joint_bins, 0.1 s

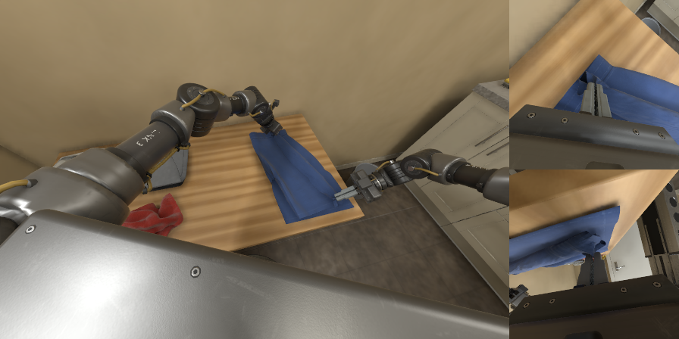R joints 76 45 -115 78 -40 55 -163, 455 -242 848, -37 78 -51, -90 -43 0, 3. L joints 81 0 -117 39 -34 8 -76, 759 44 843, 42 -31 -85, -59 -81 0, 3. Torso joints 760. Base. Head 12 56. Camera 120 14 1444, 55 12 -83, 21 -98 0

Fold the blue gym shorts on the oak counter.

130 131 132 137 127 123 134 11 131 130 128 132 125 131 127 3 128 128 128 128 128 128
